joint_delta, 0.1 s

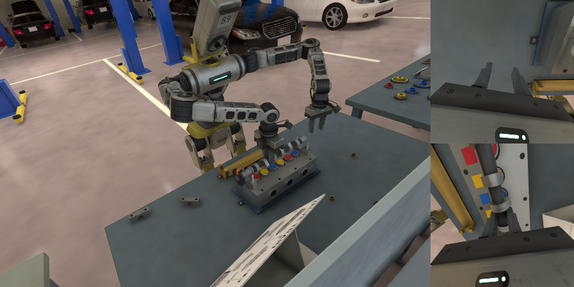R joints 99 17 -109 87 -80 75 -23, 462 -39 148, 0 0 -100, 100 1 0, 21. L joints 101 62 -115 107 -89 74 30, 421 299 122, 0 0 -100, -24 -97 0, 43. Torso joints 456. Base. Camera 994 -536 758, -73 38 -57, 54 83 -14

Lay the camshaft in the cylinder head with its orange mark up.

R491502496504490488509479 L500502500502499500501500 B500500500
